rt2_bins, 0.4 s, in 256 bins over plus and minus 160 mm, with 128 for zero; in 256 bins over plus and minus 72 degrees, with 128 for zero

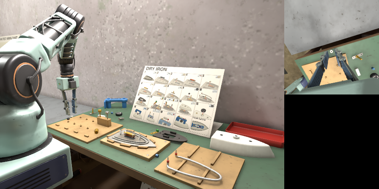R 448 473 880, 0 0 -100, 100 0 0, 27. Base. Camera -108 -480 1204, 75 62 -23, 63 -78 -2

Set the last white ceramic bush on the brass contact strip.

0 128 128 117 128 128 128 206 128 128 128
